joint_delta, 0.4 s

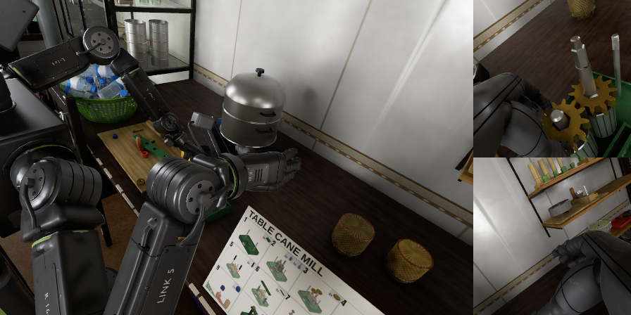R joints 136 124 -81 136 81 -67 92, 341 -442 495, 81 48 -33, 53 -84 10, 81, tips 13 -10 103, 18 89 104, 3 90 105, -11 90 102, -24 88 86. L joints 115 -1 -146 95 13 -6 145, 505 -83 127, -17 -23 -96, -81 59 0, 23, tips 13 -14 105, 13 -63 105, 5 -38 53, -9 -36 47, -18 -35 43. Torso joints 684. Base. Camera -3 -618 752, 66 46 -59, 65 -75 14

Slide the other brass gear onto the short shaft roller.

Rt500500500 L484502501494496494494485t503476494i503523493m500500500r500500500l501501501
